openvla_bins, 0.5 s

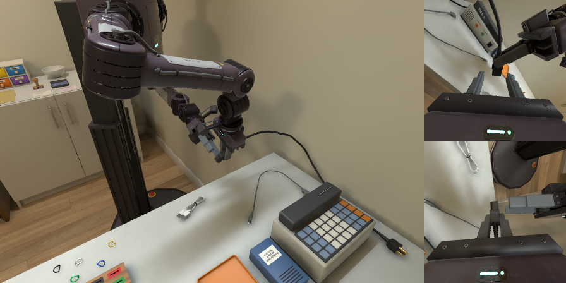R 43 38 803, -6 66 75, -51 -66 55, 18. L 5 33 833, 46 69 -55, -44 -36 -82, 48. Camera 617, -2 -83 -55

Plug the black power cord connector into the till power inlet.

156 155 115 104 90 99 0 188 129 143 126 146 174 112
